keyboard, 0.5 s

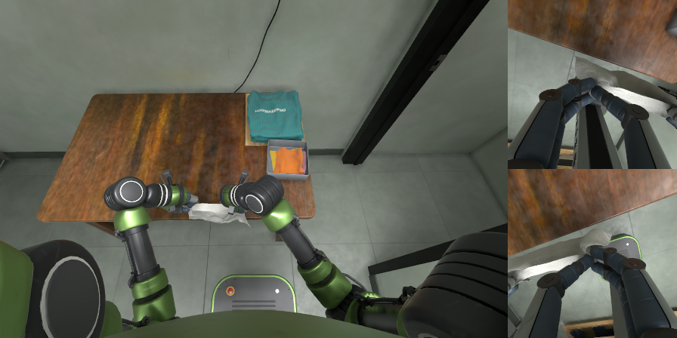R -60 713 271, -7 98 17, 97 10 -23, 0, tips 0 -7 146, 12 6 147, -12 4 147. L -216 712 272, 7 98 16, 97 -10 23, 0, tips 0 7 145, 12 -5 147, -12 -4 147. Base. Head 0 60. Camera 1006, 0 87 50, 100 0 0

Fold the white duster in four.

R> w1 L> w1
